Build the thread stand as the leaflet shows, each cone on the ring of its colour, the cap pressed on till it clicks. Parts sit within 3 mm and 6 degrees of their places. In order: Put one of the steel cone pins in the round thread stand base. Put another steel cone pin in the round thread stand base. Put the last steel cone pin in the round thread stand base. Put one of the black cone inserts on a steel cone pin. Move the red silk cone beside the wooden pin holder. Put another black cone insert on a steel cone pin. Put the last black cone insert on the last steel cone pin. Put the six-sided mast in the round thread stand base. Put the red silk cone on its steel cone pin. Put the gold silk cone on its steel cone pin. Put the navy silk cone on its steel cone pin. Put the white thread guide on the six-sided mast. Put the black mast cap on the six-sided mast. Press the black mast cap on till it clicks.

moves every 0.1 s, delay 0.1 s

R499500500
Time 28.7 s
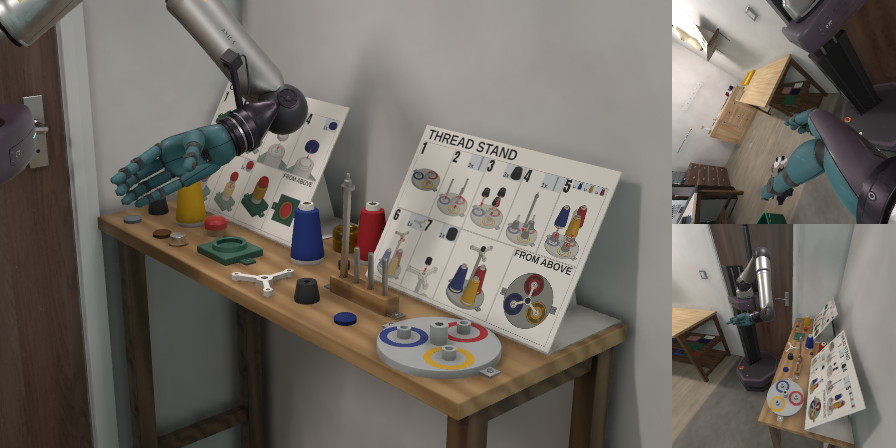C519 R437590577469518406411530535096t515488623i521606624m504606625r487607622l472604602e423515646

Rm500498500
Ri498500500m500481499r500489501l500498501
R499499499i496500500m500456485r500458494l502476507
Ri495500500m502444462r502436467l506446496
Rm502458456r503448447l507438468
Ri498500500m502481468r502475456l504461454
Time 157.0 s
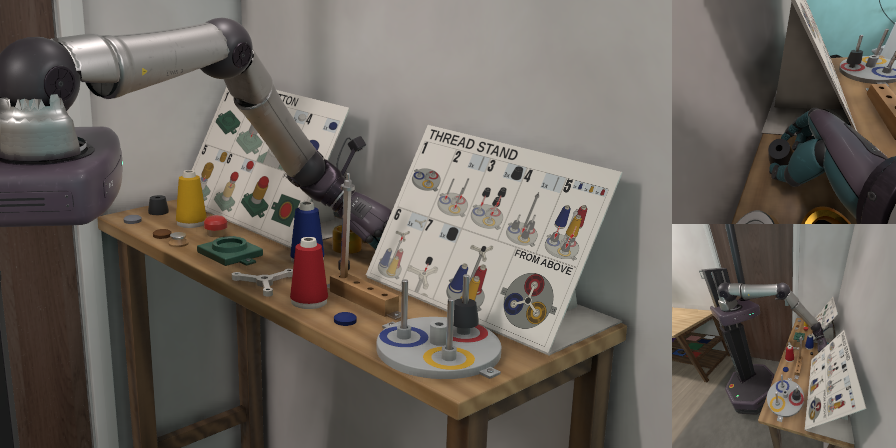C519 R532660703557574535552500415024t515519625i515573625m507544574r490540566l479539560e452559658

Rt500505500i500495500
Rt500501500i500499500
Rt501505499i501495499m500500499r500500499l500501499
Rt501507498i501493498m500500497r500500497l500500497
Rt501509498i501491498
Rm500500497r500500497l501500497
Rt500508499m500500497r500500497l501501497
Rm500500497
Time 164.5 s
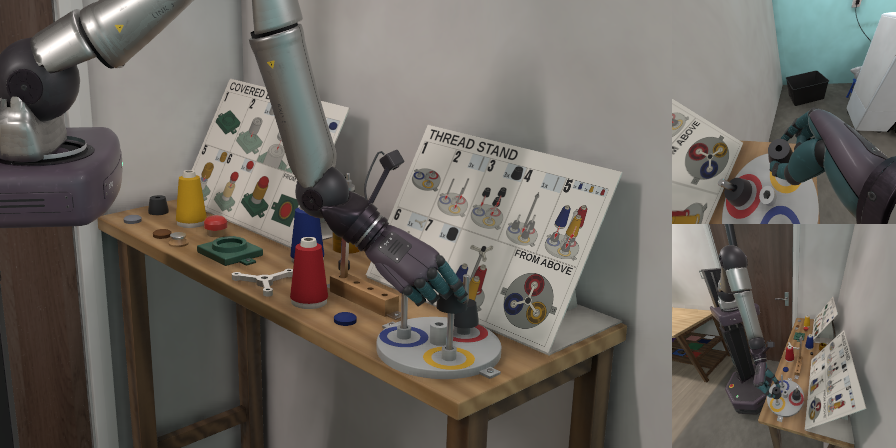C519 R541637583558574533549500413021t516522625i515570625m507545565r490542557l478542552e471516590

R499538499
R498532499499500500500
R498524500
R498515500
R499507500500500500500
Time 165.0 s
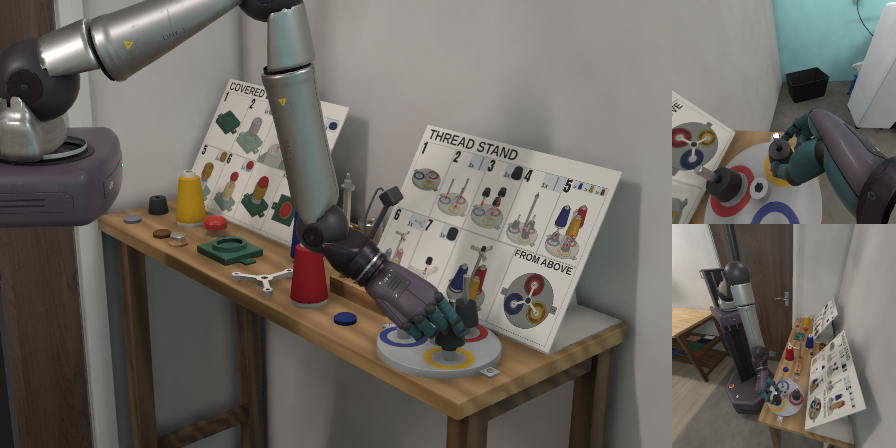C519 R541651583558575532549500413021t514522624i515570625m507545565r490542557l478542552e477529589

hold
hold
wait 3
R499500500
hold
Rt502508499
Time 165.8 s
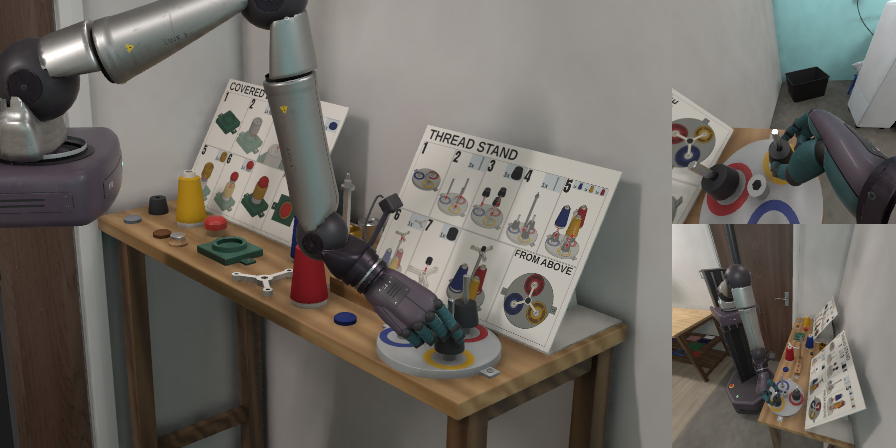C519 R540652583558575533549500413021t514522624i515570625m507545565r490542557l478542552e477530589

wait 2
R500500500t500504499i500496499
R500499500t499500500i500501500
Rt499498500i500502500
Rt499496500i500504500
Rt500491500i500510500m500499502r500500502l500499502
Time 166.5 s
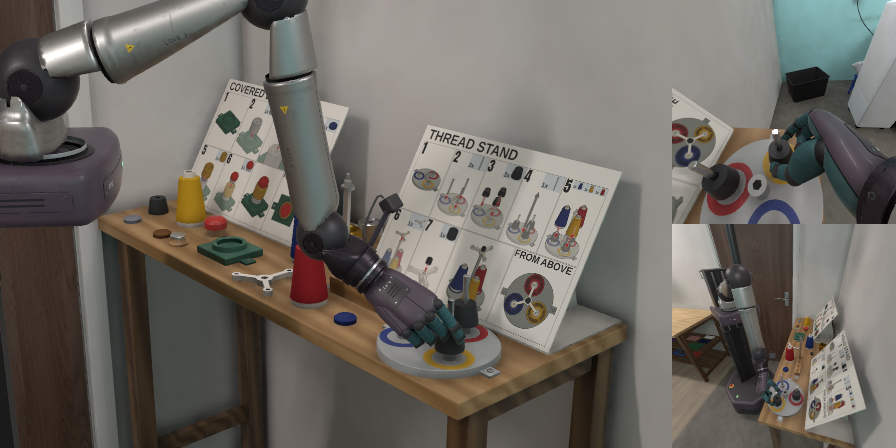C519 R541652583558575533549500413023t515520624i515572625m507545565r490542557l478542552e477530589

Rt500493500m500499505r500500504l501498503
Ri500506500m500499507r500499503l500499502
Rm500500506r500497504l501498503
Rm500500504r500498504l501498503
hold
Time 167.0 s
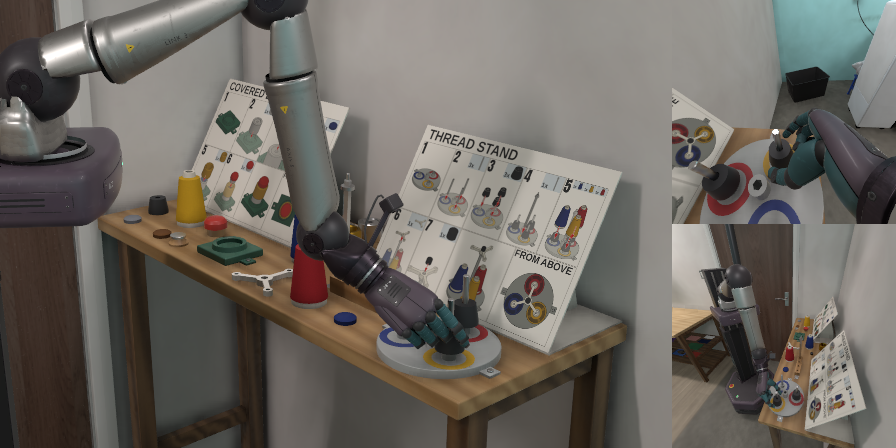C519 R541652583558575533549500413035t515513624i515581625m507543572r490540562l479539555e477530589

Rm500500501r500500502l500500502
R499498500r500500502
R496493498
R490484495m500500501r500501501l500500501
R483474493r500501501
R477467495500498500500l500501501
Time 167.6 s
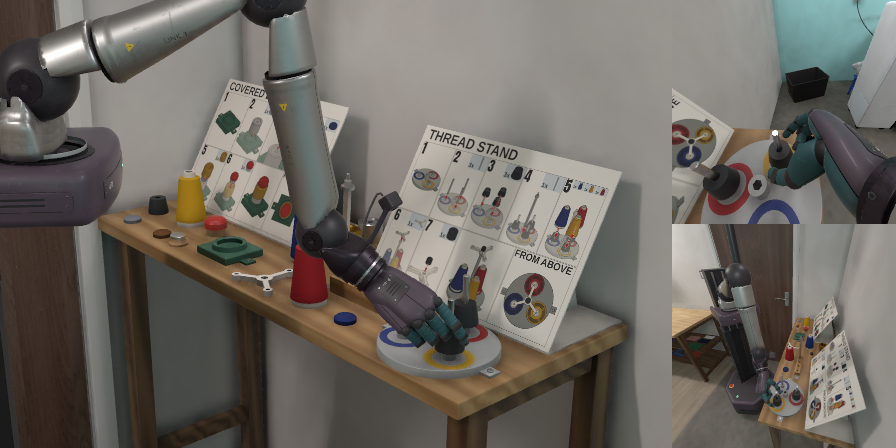C519 R540651583558575533549500413035t515512624i515581625m507543574r490539565l479538558e476529589

R472463505500496500500
R468462521501492500500
R465462536501490500500
R463463547501487500500
R462465553501486499500
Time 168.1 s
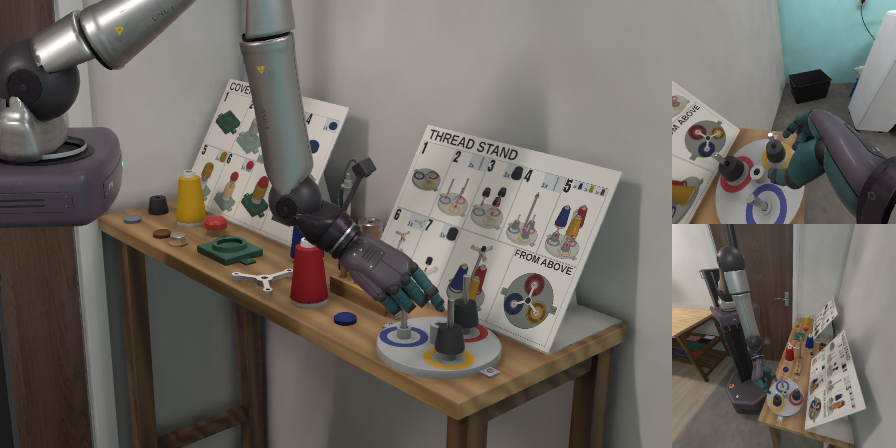C519 R530638586556575536554500416035t515512624i515581625m507543574r490540566l479539559e470515588

R461468555501486499500e477469521
R459472557501486499500
R458476558501487500500
R457480559501487500500
R456484560501487500500
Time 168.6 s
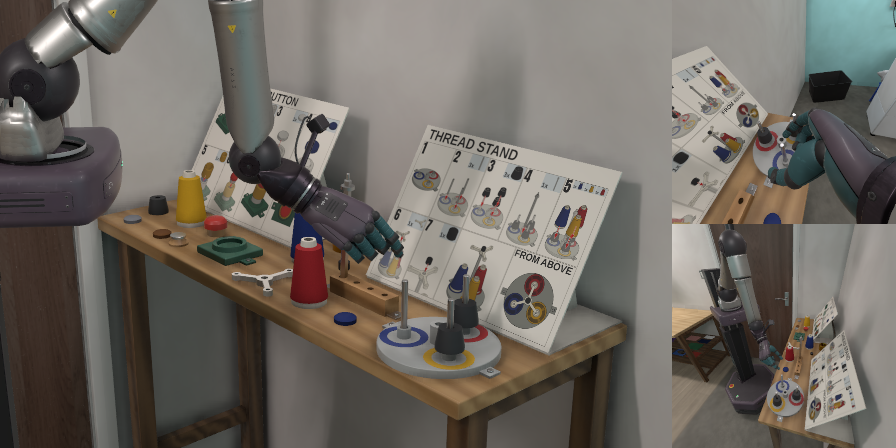C519 R515626608549574546568500427035t515512624i515581625m507543574r490540566l479539559e461503596

R455489560501488500500
R455494560501489499500
R455497560501489500500
R455499560501489499500
R454499560501490500500
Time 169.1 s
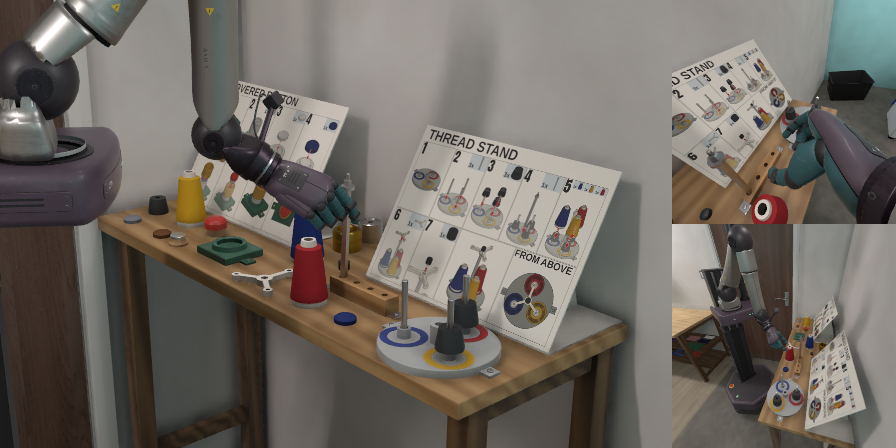C519 R498621632542573554579501438035t515512624i515581625m507543574r490540566l479539559e456499608

R454499561501490500500
R454499561501490500500
R454500561501489500500
R454500560501489499500
R454500560501489499500
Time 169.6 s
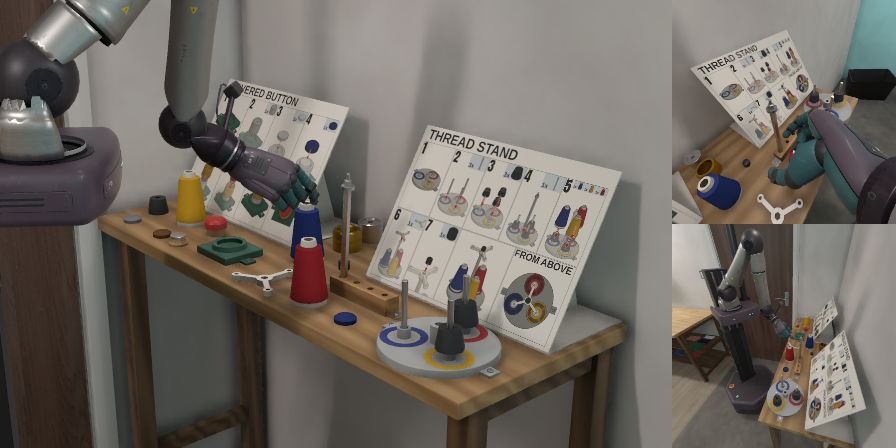C519 R481621656534573560586501450035t515512624i515581625m507543574r490540566l479539559e452501622

R454500560501490500500
R454499561501490500500
R454499561501490500500
R454499561501490500500
R454499561501490500500
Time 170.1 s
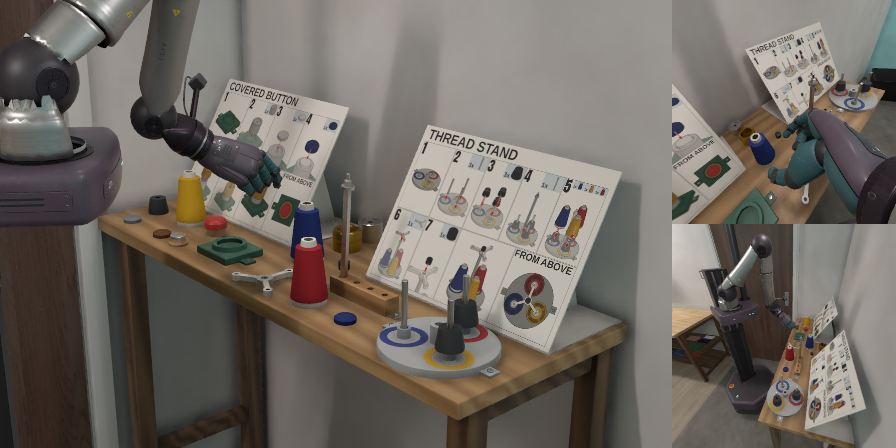C519 R463621680526572564592501462035t515512624i515581625m507543574r490540566l479539559e446504636

R454499560501490500500
R454499560501489500500
R454499561501489499500
R454499561500489499500
R454499561500490499500
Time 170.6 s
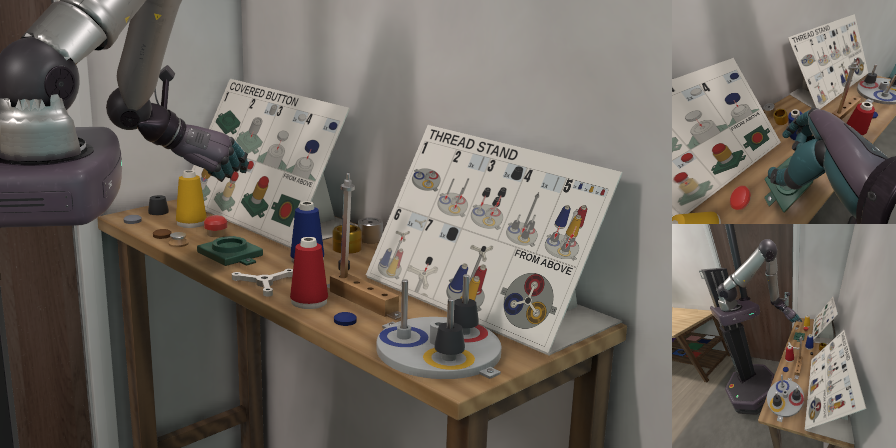C519 R446621704517571568597501475035t515512624i515581625m507543574r490540566l479539559e439508648

R454499560501490500500
R454500560501490500500
R454499561501489500500
R455499561501489500500
R455499561501489500500
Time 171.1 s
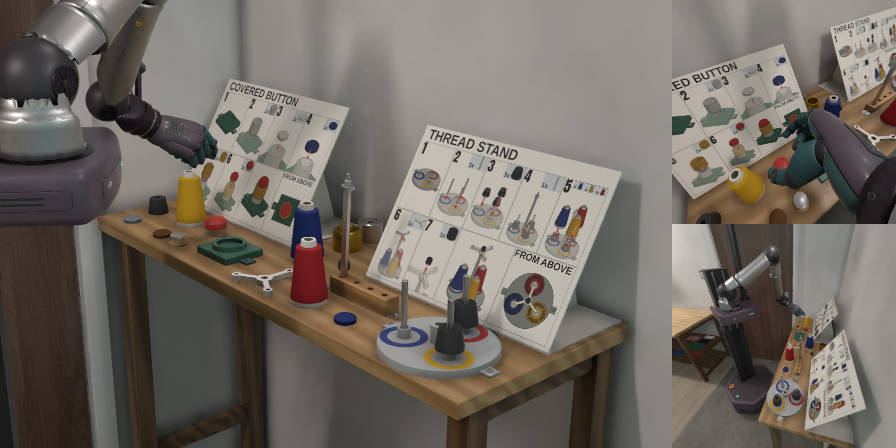C519 R428622728508571570599500488035t515512624i515581625m507543574r490540566l479539559e430514658

R455499560501490500500
R455505559501490500500
R457513557501490500500
R462528550501491500500
R470545540501493500500
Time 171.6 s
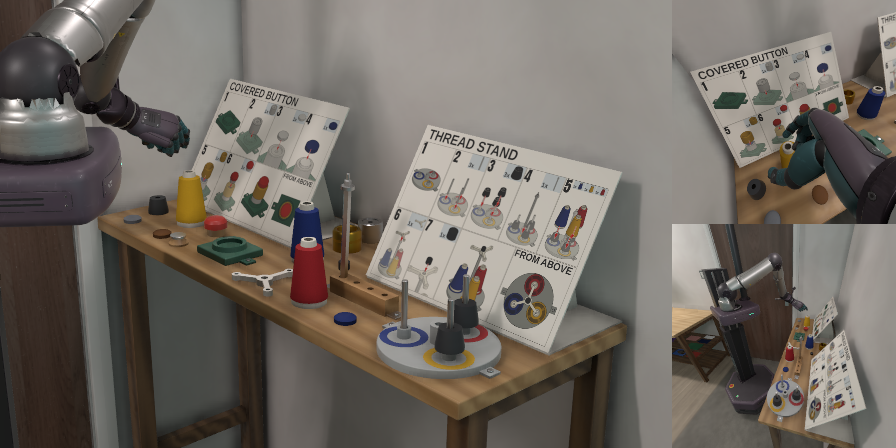C519 R411623751499570571600500501035t515512624i515581625m507543574r490540566l479539559e422523667

R480557527
R489562517
R495557511
R499546508
R499532507
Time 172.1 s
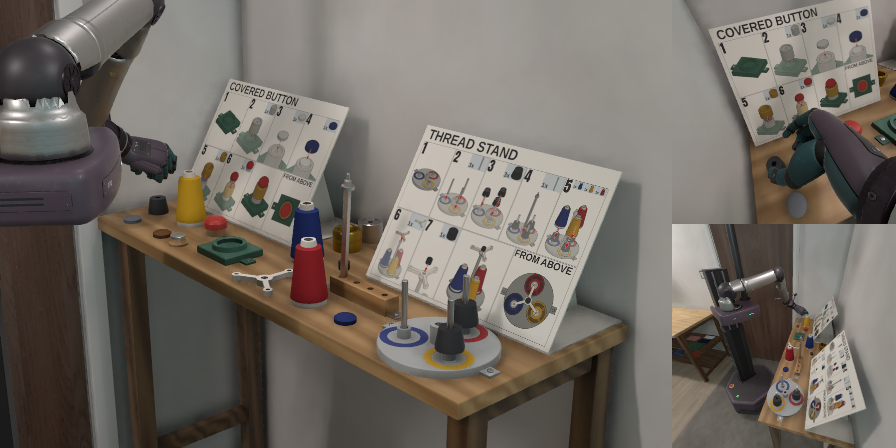C519 R403642764495570571600500507035t515512624i515581625m507543574r490540566l479539559e414543676

R500519505
R500510502
R500504500
hold
hold
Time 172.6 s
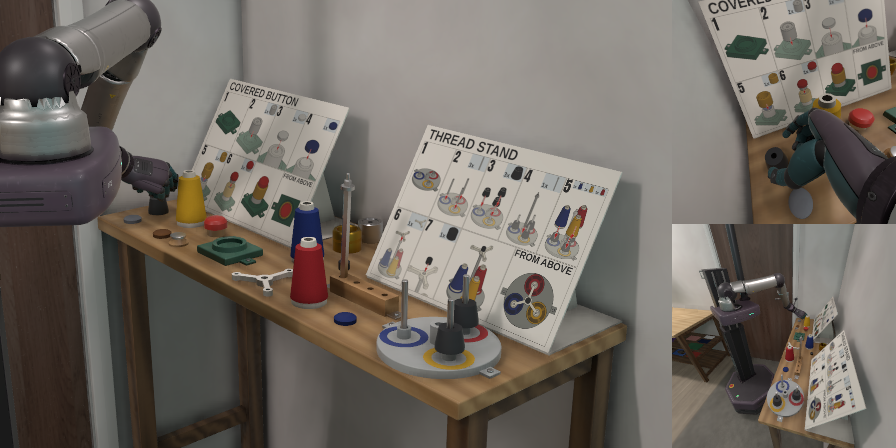C519 R403651766494570571600500507035t515512624i515581625m507543574r490540566l479539559e412551677

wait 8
R500504501
R500510504
R500516507
R500518508500499499500
R500518507
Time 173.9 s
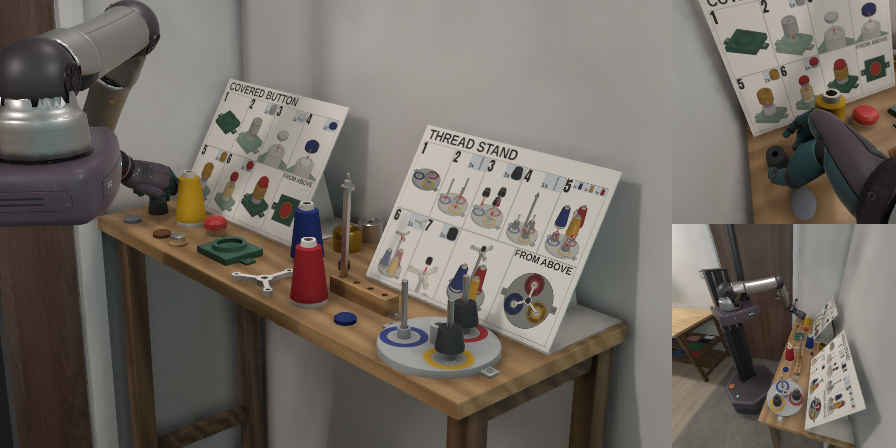C519 R403654767495570571600500507035t515512624i515581625m507543574r490540566l479539559e412554678

R500515506
R499511504500500500500
R499507503
hold
hold
